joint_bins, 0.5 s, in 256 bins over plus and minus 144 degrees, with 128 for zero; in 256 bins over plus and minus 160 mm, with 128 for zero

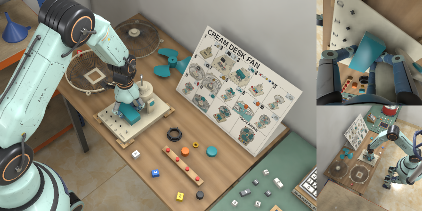R joints -11 38 111 -13 25 24, 427 69 44, -1 -7 -100, 100 -2 -1, 35, tips 0 -38 145, 6 17 138, -9 17 139. Torso joints 278. Base. Camera -18 -579 1168, 39 43 -81, 74 -67 0

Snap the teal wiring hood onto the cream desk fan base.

128 128 128 128 128 128 34 128 128 128 129 129 129 128 128 129 128 128 128 128
